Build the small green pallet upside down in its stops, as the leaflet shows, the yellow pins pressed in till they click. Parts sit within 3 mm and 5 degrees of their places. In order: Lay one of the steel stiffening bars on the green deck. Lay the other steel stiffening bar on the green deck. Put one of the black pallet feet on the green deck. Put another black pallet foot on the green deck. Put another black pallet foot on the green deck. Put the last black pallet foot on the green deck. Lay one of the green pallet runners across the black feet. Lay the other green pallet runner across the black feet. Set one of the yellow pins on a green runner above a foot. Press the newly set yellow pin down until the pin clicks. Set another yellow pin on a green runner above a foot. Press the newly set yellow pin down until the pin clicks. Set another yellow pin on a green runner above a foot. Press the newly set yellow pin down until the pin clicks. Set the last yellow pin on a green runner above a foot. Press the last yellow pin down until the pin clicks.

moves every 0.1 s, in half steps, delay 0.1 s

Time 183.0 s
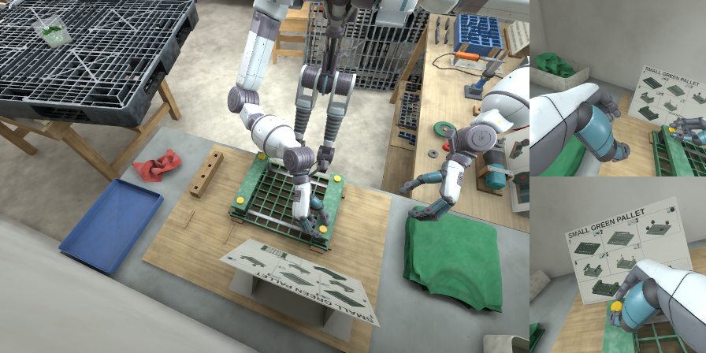C558 R539710324559568457439502421014t523535653i523584655m509554591e468692468 L610686335430571494490499600060t521482653i530402655m506401655e721592429

R501502502t499510498m500500496
R501500502m500500496
R503498501m500500496
R503496501m500500496
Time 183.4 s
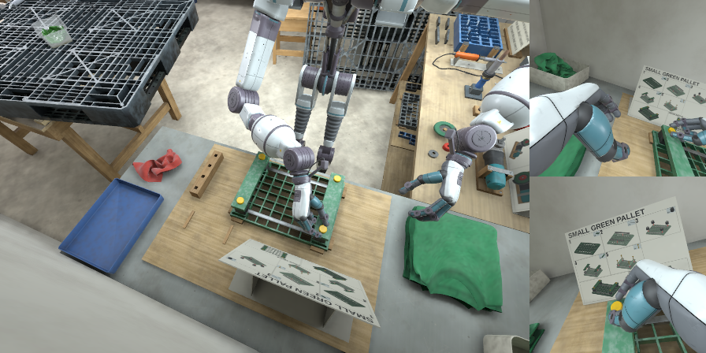C558 R539710324559568457439502421013t523536653i523584655m509554587e468692468 L610686335430571494490499600060t521482653i530402655m506401655e721592429

R501494502
Rm500500496
Ri501493498m500500496
Rt500501500i500499500
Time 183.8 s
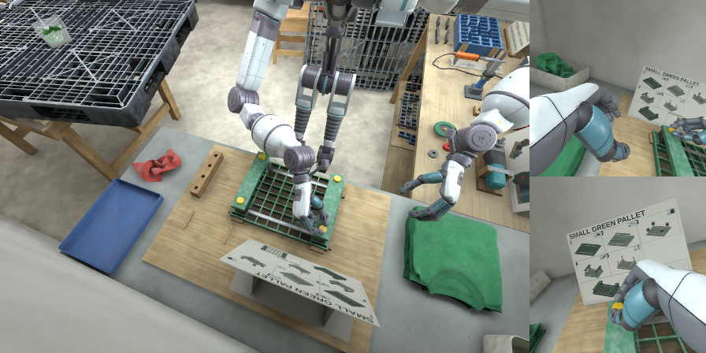C558 R539708324559568457439502421004t522541652i524576653m509554581e468692468 L610686336430571494490499600060t521482653i530402655m506401655e721592429

Rm500501499
hold
Ri500499500m500500501
Rt500500499i500500499
Rt500499500i500501500
Ri500501500
Rt500498500i500502500
Rt499494500i499506500m500500501
Rt499489501i498510501m500499506
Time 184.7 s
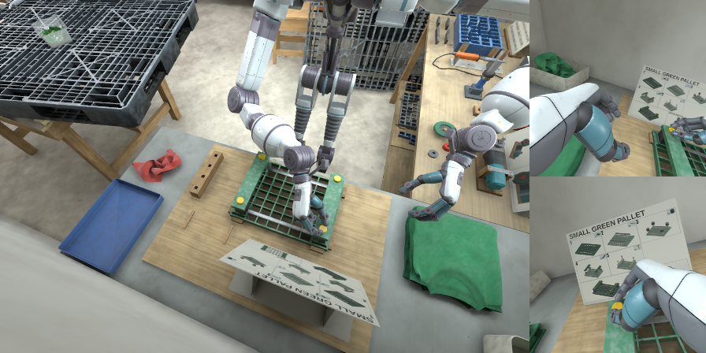C558 R539709324559568457439502421008t523539652i524579653m509554581e468692468 L610686336430571494490499600060t521482653i530402655m506401655e721592429

Rt499490501i498511501m500500508
Ri499505501m500500508
Rt500498500m500501506
Rm500500503
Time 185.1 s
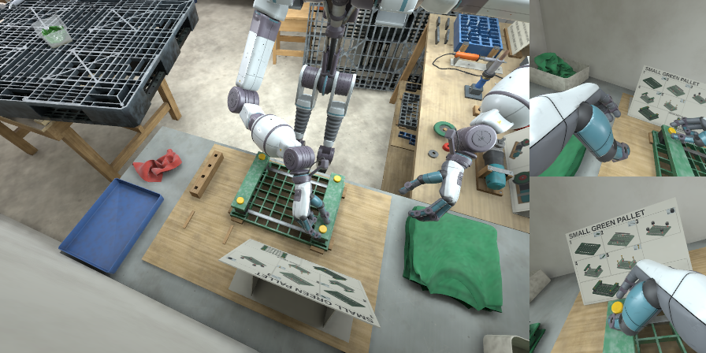C558 R539709324559568457439502421023t522528653i522589654m509554589e468692468 L610686335430571494490499600060t521482653i530402655m506401655e721592429

R500496500m500500502
R500488500
R496470501
R494450507e484486491
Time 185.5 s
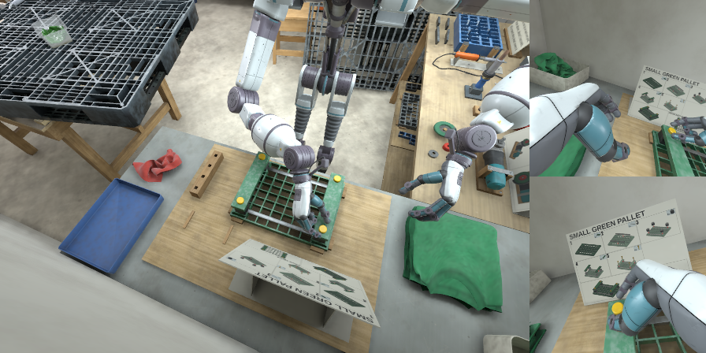C558 R539707324559568457439502421023t522528653i522589655m509554592e467692467 L610686335430571494490499600060t521482653i530402655m506401655e721592429

R486430514e471482492
R477416524e464478495
R465416537e455480507
R454416546e445478518
